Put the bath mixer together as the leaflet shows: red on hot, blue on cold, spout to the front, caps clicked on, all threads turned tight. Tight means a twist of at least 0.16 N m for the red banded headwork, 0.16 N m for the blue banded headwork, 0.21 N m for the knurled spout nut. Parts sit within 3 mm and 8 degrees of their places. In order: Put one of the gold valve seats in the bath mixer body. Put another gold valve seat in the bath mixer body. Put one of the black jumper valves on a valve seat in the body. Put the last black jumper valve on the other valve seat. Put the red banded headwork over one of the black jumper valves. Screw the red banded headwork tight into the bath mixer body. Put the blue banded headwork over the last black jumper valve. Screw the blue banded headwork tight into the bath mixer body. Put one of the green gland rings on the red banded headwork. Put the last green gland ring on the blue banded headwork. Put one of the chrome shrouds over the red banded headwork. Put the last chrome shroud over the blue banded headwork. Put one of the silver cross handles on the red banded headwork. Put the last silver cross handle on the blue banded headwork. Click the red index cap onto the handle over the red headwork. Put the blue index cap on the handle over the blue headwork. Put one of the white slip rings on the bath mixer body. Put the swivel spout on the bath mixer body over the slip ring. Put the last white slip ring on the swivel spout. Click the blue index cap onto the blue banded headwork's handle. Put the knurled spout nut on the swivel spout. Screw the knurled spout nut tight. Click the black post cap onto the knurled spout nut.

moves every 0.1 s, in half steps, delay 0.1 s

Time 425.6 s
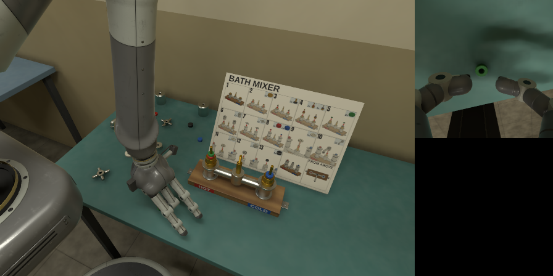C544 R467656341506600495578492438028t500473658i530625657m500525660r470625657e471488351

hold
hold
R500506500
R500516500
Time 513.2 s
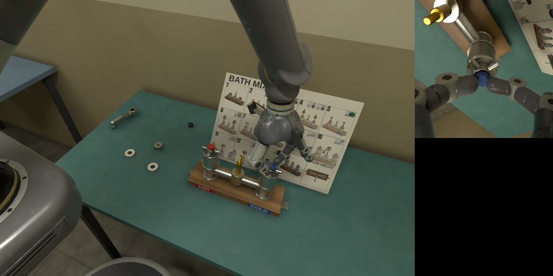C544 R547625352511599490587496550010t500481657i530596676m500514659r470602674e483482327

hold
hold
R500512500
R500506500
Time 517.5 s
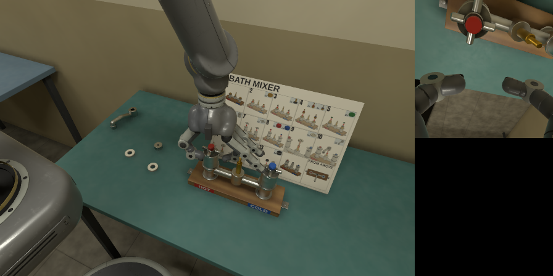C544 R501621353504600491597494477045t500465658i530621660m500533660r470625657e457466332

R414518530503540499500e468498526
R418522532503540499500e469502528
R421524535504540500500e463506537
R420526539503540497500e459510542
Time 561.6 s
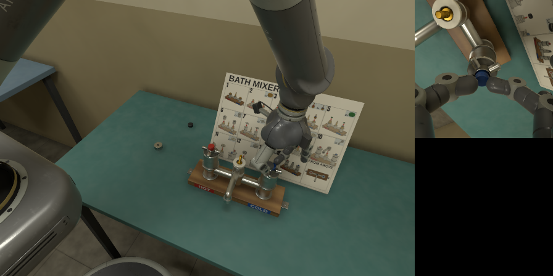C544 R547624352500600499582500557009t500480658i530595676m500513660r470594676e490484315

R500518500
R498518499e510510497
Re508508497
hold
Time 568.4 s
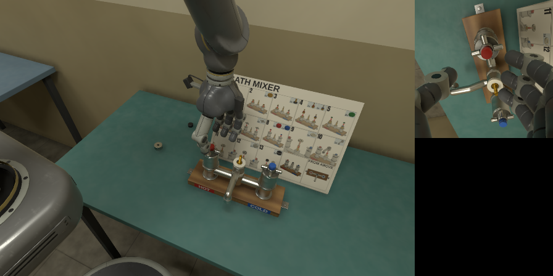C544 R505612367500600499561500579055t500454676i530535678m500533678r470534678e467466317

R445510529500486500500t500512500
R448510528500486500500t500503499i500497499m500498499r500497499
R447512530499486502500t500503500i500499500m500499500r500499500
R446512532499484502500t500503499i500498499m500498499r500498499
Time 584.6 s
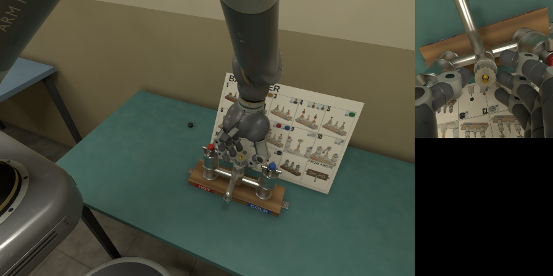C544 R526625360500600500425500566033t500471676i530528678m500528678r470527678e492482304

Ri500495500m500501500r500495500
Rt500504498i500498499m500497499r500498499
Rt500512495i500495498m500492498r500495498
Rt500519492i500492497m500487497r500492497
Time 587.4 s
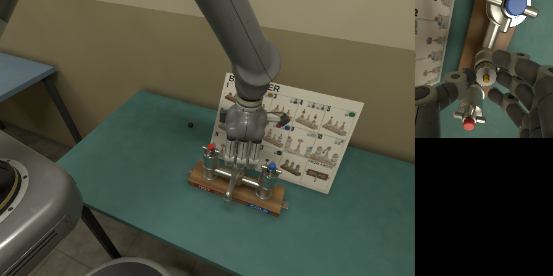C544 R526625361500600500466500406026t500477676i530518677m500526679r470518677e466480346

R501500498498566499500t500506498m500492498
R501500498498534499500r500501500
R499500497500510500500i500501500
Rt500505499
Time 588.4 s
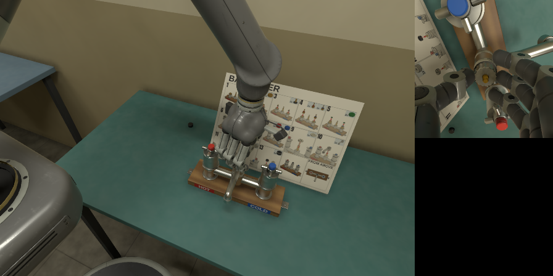C544 R526625361500600499431499427029t500475676i530519677m500527679r470518677e463481349

Rt500496500i500505500m500505500r500505500
Rt500492500i500508501r500509501
Rt500494500i500507501m500500499r500508501
hold
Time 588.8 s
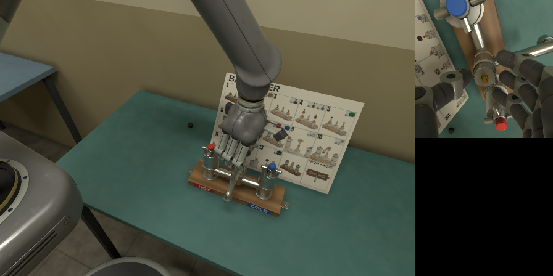C544 R526626360500600499431499427039t500469676i530527678m500532678r470526678e463481349

hold
R500500500500496500500i500502500r500502500
R500500500500474500500
R499500502500446500500
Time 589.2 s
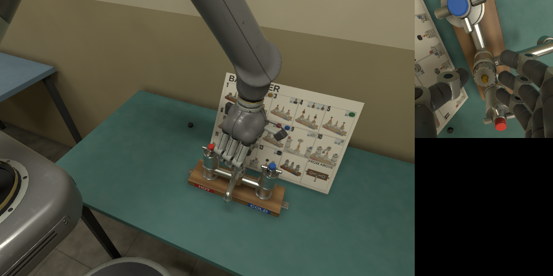C544 R526626361500600499434499424039t500467676i530529678m500530678r470529678e463481349

R497500501500420500500
R497500501500400500500e525484459
R498498499500392500500
R499498497500390500500
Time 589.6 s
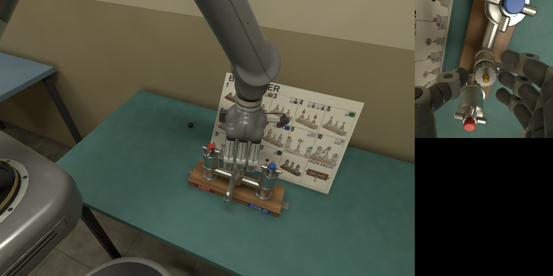C544 R525626361501600499506499400039t500467676i530530678m500530678r470530678e469478341

R498500499502392501500
R498500499502392501500
R497500497500392500500
R499500497499392502500
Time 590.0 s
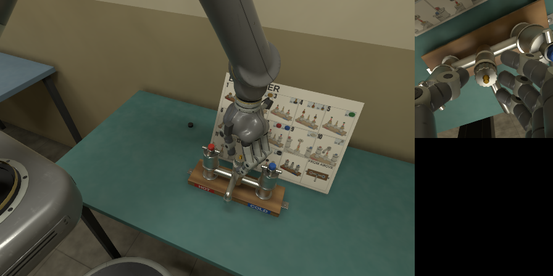C544 R525626360501600500579499439039t500467676i530530678m500530678r470530678e474476332

R499500497499392502500
R501500496500392500500
R501500496500392500500e526502457
R501498498500390500500
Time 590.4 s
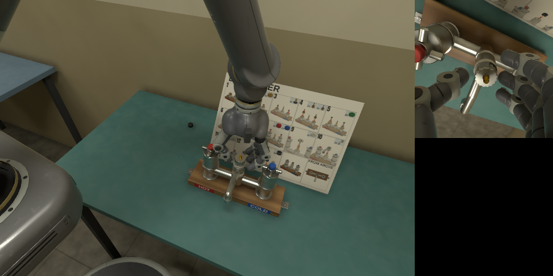C544 R525626360501600500598499520039t500467676i530530678m500530678r470530678e479476324

R501500498500392500500
R501500498499392502500
R503500499499390502500
R503500499500392500500
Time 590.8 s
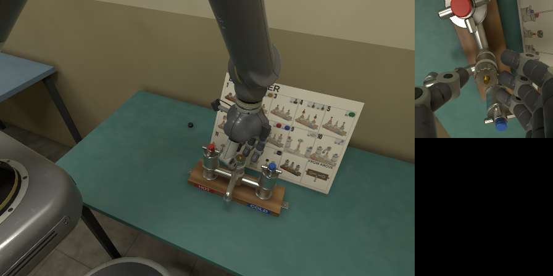C544 R525625359500600500549500587039t500467676i530530678m500530678r470530678e484478315

R503500499500392500500
R502500501499392502500
R502500501499392502500
R502502501500394500500e523516464
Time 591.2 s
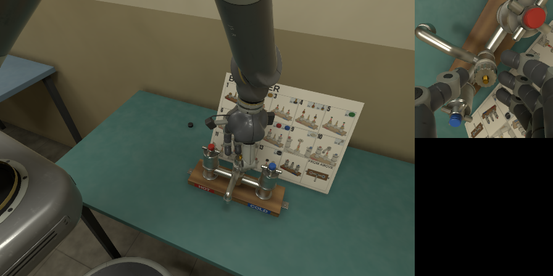C544 R526626359500600500467500594039t500467676i530530678m500530678r470530678e489480308

R501500503500412500500
R502500501500436500500t500505499i500496500m500497500r500496500
R502500501500466500500t500506499i500495500m500490500
R500500500500490500500r500496500
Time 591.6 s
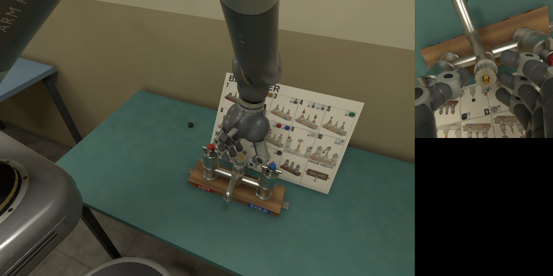C544 R526626360500600500425500567034t500470676i530528678m500528678r470528678e492483303

Rt500505500i500495500m500501500r500496500
Rt500504500i500495500r500496500
Rt500504500r500496500
R500500500t500503499i500499499m500496499r500499499
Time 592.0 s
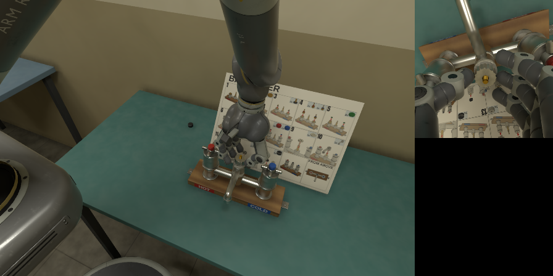C544 R526626360500600500425500566030t500475676i530522678m500529678r470523678e492483303

Rt500513495i500494498m500490498r500494498
R499500502500504500500t500522490i500490496m500485496r500490496
R500500500500526500500t500523490i500490497m500485496r500490497
R497500501500554500500t500521491i500492498m500484496r500492498
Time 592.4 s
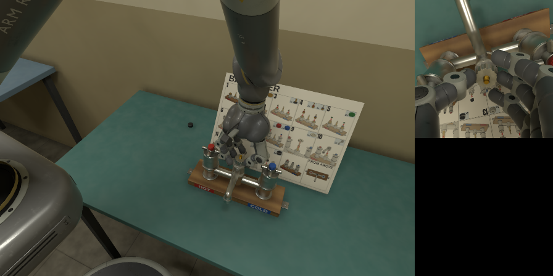C544 R527626359500600500431500572025t500479674i530514675m500528678r470515675e492482304

R495498502500580500500t500518493i500497499
R495498502500600500500t500516494i500499500r500499500
R495500502500610500500t500513495i500502501m500484496r500502501
R497500503500612500500t500511496i500503501m500486497r500503501
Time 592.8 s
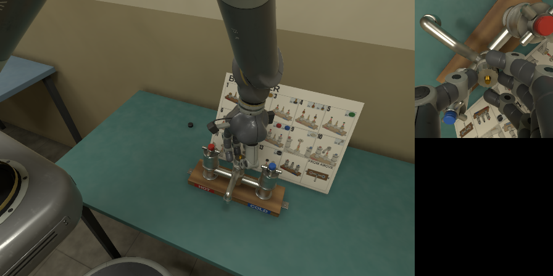C544 R526626359499600500485500599025t500480674i530511674m500528678r470511674e489480308

R497498503500612500500t500509497i500504502m500487498r500504502
R499500504498612499500t500508497m500487497e478490534
R499500504498610499500t500508497i500503501m500488497r500503501
R499500504500610500500t500507498m500489498
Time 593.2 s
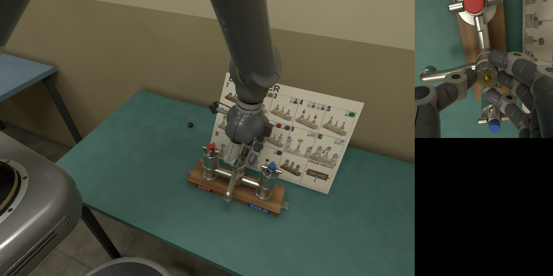C544 R525626359500600500573500569026t500478675i530515676m500528679r470515676e483477318

R499500502500610500500t500507498r500502501
R499500502500610500500i500501501
R499502502500610500500m500489497
R499502502500608500500
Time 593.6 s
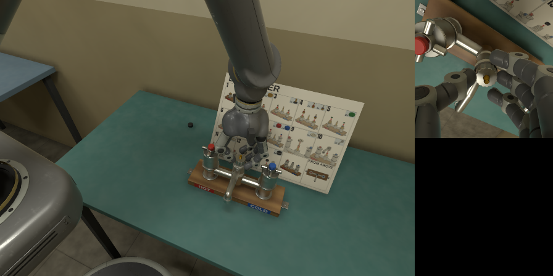C544 R525626360500600501599500489026t500478675i530516677m500527679r470517677e477476326

R500502500498608499500t500507498m500490497
R500502500498610499500t500506498e479502537
R500502500500610500500m500491498r500501500
R500502500500608500500t500506498i500501500
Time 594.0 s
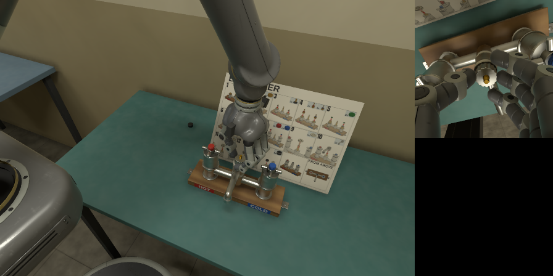C544 R525626361501600500557499418026t500477675i530517677m500527679r470517677e473477334

R500502500500608500500
R500502500500610500500
R501502498500608500500
R501502498500606500500t500507498i500499500
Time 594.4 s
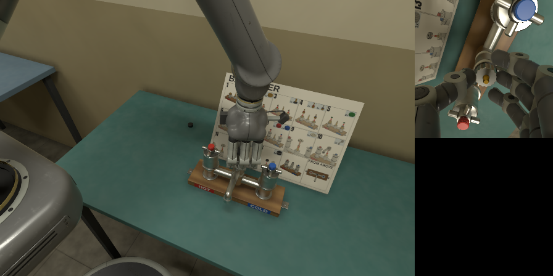C544 R526626361500600500476500403026t500477675i530517677m500527679r470518677e467479344

R498502499500588500500r500499500
R498502499500564500500
R498502499500534500500e494504509
hold
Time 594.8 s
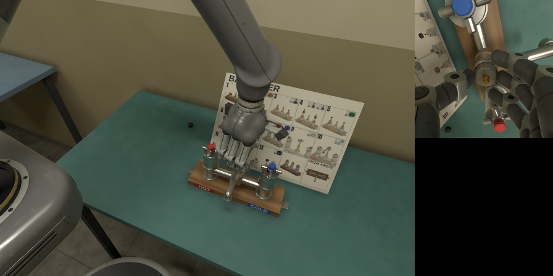C544 R526626361500600500432500427026t500477676i530516677m500527679r470517677e463481349

hold
Rt500505499m500494498r500501500
Rt500502500m500498500r500501500
Rt500499500i500501500m500501500
Rt500498500i500503500m500502500r500502500
Rt500497500i500504500m500504500r500503500
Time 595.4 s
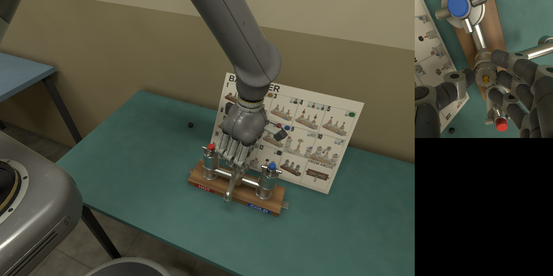C544 R526626361500600500432500427029t500475676i530517677m500528679r470518677e464481349

Rt500496500i500505500m500505500r500505500
Rt500493500i500510501r500509501
Ri500509501m500500499r500509501
Ri500508501
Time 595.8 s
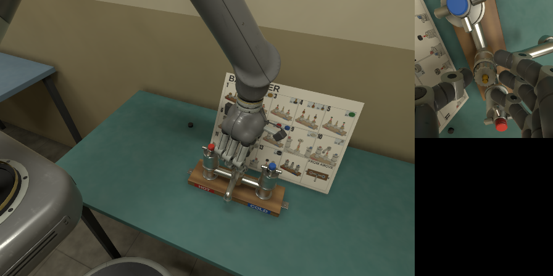C544 R526626361500600500432500427037t500472676i530522677m500532679r470523677e464481349

hold
R500498500500496500500
R500498500500474500500r500501500
R500500500500448500500
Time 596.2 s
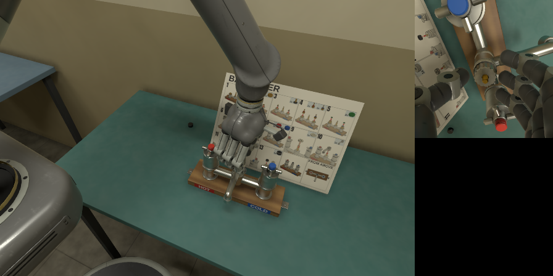C544 R526626361500600500435500424040t500468676i530530678m500531678r470529678e464480348

R498500499500420500500
R498500499500400500500
R498500499500392500500
R496500499499392502500e527490459
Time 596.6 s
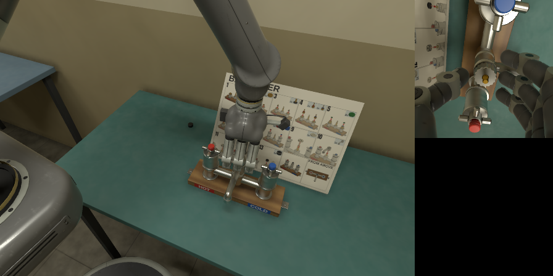C544 R525626361501600500496500400040t500468676i530530678m500531678r470530678e469478341

R496498499500392500500
R498498499500392500500
R499500497499392502500
R499500497499390502500
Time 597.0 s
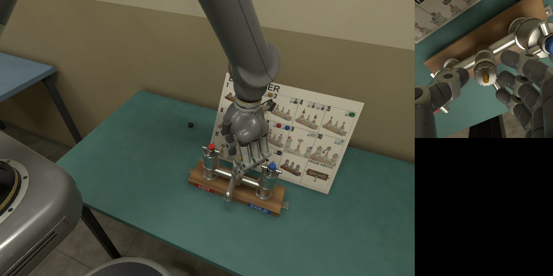C544 R525626360501600500572499431040t500468676i530530678m500531678r470530678e474477332

R499500497500392500500
R499500497502392501500e527500455
R501500498500392500500
R503500497500392500500
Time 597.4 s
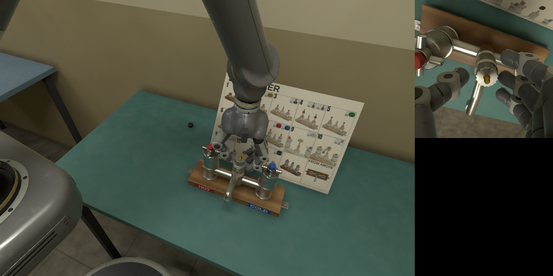C544 R525626360501600500600499499040t500468676i530530678m500531678r470530678e478476326

R501500498499392502500
R501500498499392502500
R503500499500392500500
R503500499500390500500e527512459
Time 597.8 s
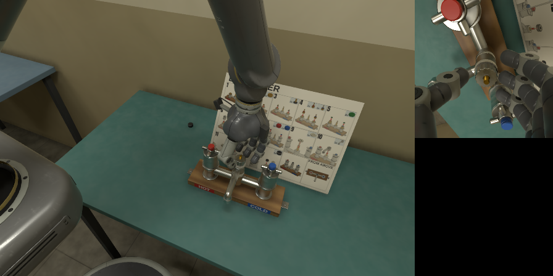C544 R525626359500600500559500581040t500468676i530530678m500531678r470530678e484478316

R503500499499390502500
R504500500499392502500
R502502501500392500500
R501500503500396500500
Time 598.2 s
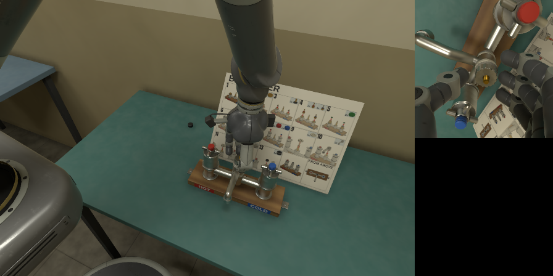C544 R526626359500600500477500597040t500468676i530530678m500531678r470530678e489481308

R501500503500412500500
R502500501500434500500t500505500i500496500m500496500r500496500
R500500500500466500500t500506500i500495500m500490500
Ri500495500m500495500r500496500
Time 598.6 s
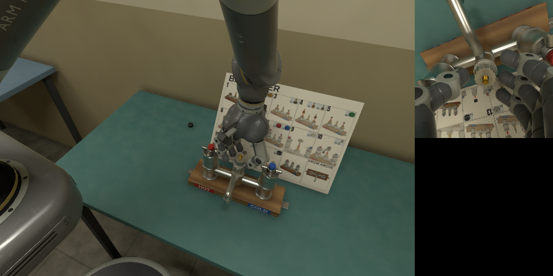C544 R526626360500600500426500567036t500469676i530528678m500529678r470528678e492483304

R500500500500500500500t500506500i500495500m500501500r500496500
Rt500505500i500495500m500502500r500496500
Rr500496500
Rt500505498i500498499m500496499r500499499
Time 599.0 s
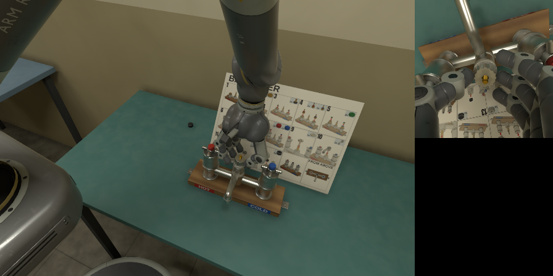C544 R526626360500600500425500566029t500475676i530522678m500528678r470524678e492483304

Rt500513495i500495498m500490498r500495499
R498500499500504500500t500520491i500491496m500486496r500492497
R498500499500526500500t500518493i500493498m500488497r500493498
R497500501500552500500t500516494i500495499m500487497
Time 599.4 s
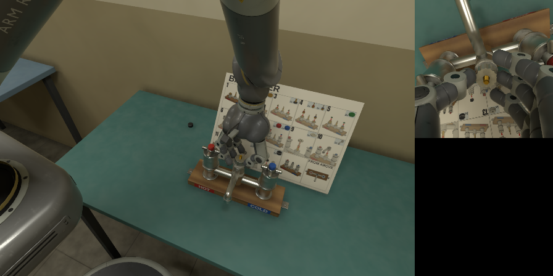C544 R526626359500600500426500567026t500478675i530518676m500527678r470519677e492483304

R495498502500580500500t500513495i500499500
R495498502500602500500t500511496i500501501m500487497r500500501e483488526
R495500502500608500500t500510497i500502501m500488497r500501501
R497500503500610500500t500509497m500490497r500502501
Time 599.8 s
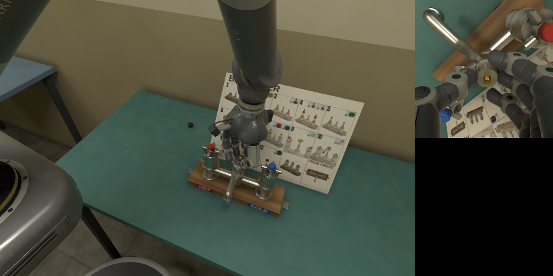C544 R526626359499600500485500599025t500479675i530514676m500528678r470516676e488480309

R497498503500612500500t500507498i500502501m500491498r500502501
R497500503498612499500t500506498i500503501m500492498r500503501
R497500501498610499500t500506498m500491498
R499500502501610498500t500505498m500492498r500502500
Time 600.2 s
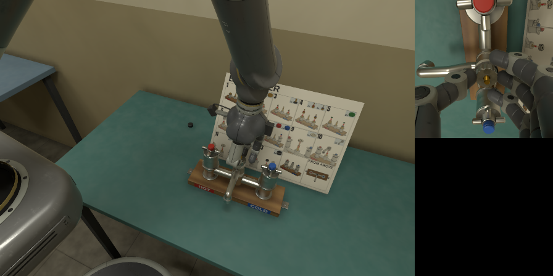C544 R525626359500600500566500576026t500478675i530516677m500528678r470518677e483477318

R499500502501610498500i500502500r500502500
R499500502500608500500e480496533
R499500502500608500500
R499500502500608500500t500507498i500499500m500491498r500499500
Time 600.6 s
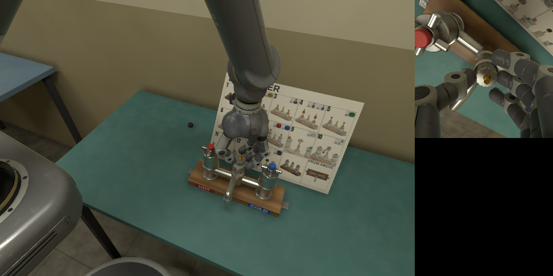C544 R525626360500600500600500500026t500478675i530518677m500527678r470520677e478476326

R501500503500610500500t500508497m500490497
R501500503500610500500t500509497i500498499r500498499
R502500501500608500500
R502500501498608499500i500499500e477506536
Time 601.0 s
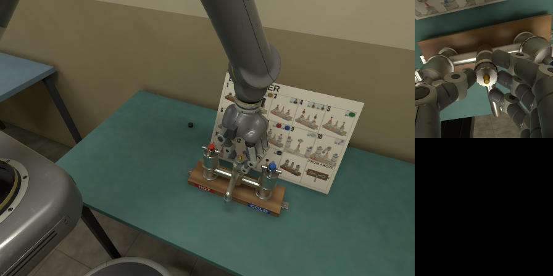C544 R525626360500600500573500432026t500478675i530517677m500527678r470519677e474477333

R502500501498608499500
R503500499500610500500
R501500498500610500500
R501500498500606500500
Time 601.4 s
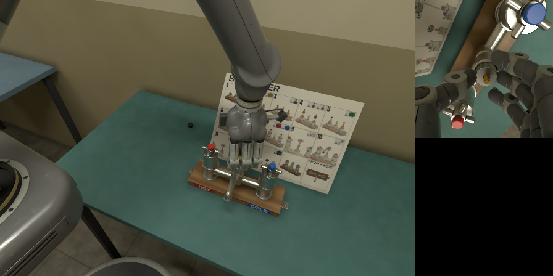C544 R525626361500600500497500400025t500478675i530517677m500527678r470518676e469478341

R501500496498588499500t500508498
R499500497498564499500m500491498r500500501
R499500497500534500500
hold
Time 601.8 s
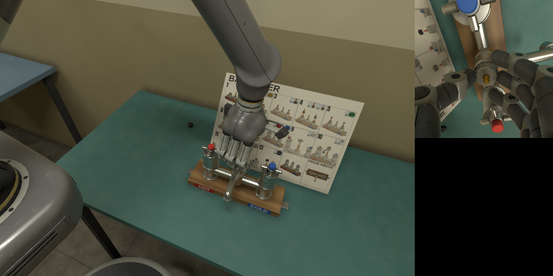C544 R526626361500600499435500424026t500478676i530517677m500527678r470518676e464481349

Rt500507498i500501500r500501500
Rt500505498m500493498
Rt500504499m500495499r500501500
Rt500501499m500498499
Rt500499500m500501500
Rt500498500i500502500m500502500r500502500
R499500497500500500500t500497500i500503500m500504500r500503500
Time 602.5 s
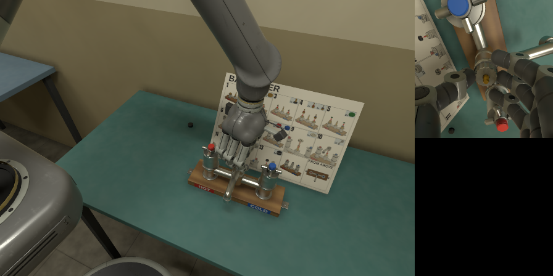C544 R526626361500600500432500427028t500476676i530517677m500527678r470519677e464481349

Rt500496500i500505500m500505500r500505500
Rt500492500i500510501m500505500r500508501
Ri500509501m500501500r500508501
Rt500495500i500507501m500498500
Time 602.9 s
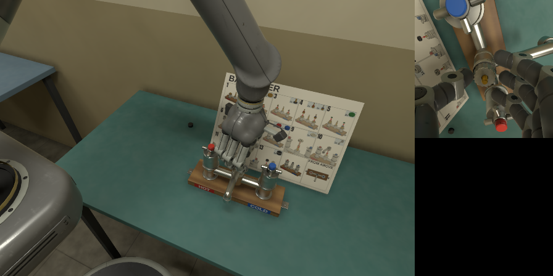C544 R526626360500600500431500427039t500470676i530524677m500533679r470525677e464481349

Rt500498500
R499500502500496500500
R499500502500474500500i500501500r500501500
R500500500500446500500e516490476
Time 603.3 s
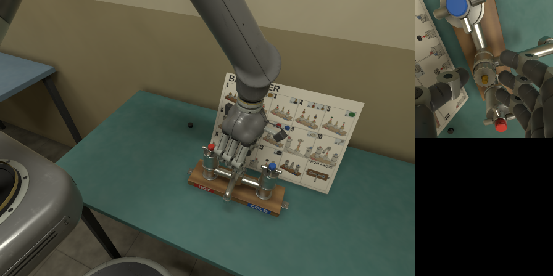C544 R526626361500600500435500424039t500467676i530529678m500530678r470529678e464481348

R498500499500420500500
R498498499500400500500
R498498499500392500500
R496500499500392500500
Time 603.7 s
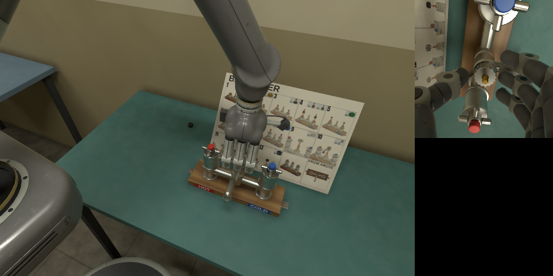C544 R525626361500600499495499400039t500467676i530530678m500530678r470530678e469478341

R498500499500392500500
R498500499500392500500e529494456
R497500497499392502500
R500500496499390502500
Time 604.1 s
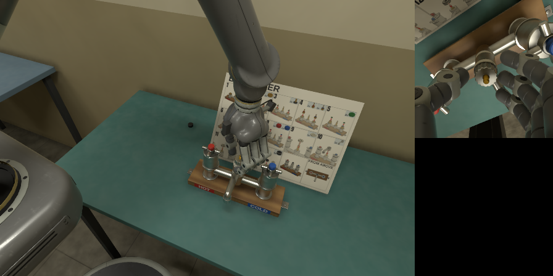C544 R525626360501600500572499431039t500467676i530530678m500530678r470530678e474477332

R501500498500392500500
R499500497500392500500
R499498497499392502500
R501498498499392502500
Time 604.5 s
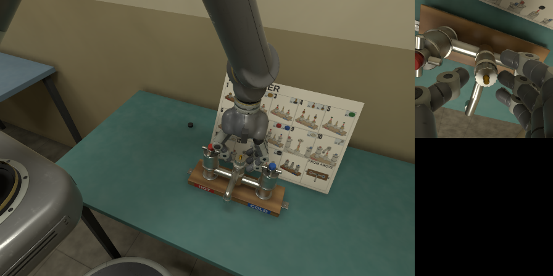C544 R525626360501600500600499509039t500467676i530530678m500530678r470530678e479477324

R503500499502392501500
R503502499502390501500
R503500497499390502500
R503500499497392501500e527512461
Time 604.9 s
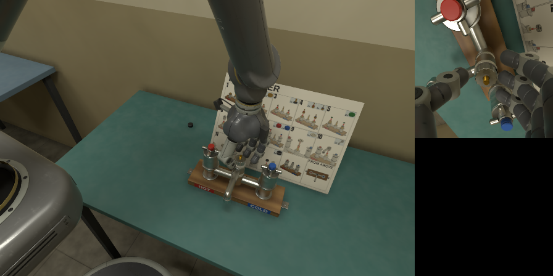C544 R525626359500600501558499581039t500467676i530530678m500530679r470530678e485478315

R502500501500392500500
R503500499500392500500
R502500501500392500500
R501500503500396500500
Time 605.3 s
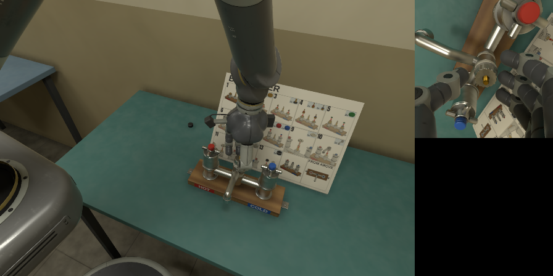C544 R526626359500600500488500599039t500467676i530530678m500530679r470530678e489480309

R502502501500412500500
R502500501500436500500t500505499i500497500m500495499r500496500
R500500500500466500500t500506499i500496500m500494499
Rt500506500m500494500r500496501
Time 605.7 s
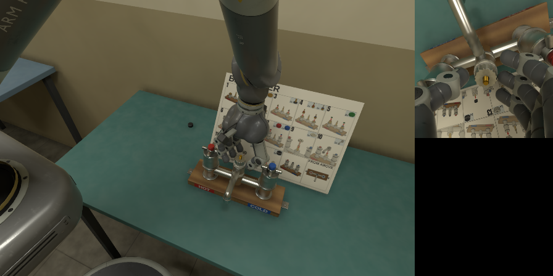C544 R526626360500600500426500567036t500469676i530528678m500528678r470528678e492483303

R500500500t500505500i500496500m500501500r500496500
Rt500504500i500496500m500501500r500495500
Rt500504500i500496500r500495500
Rt500501500i500501500m500498500r500499500
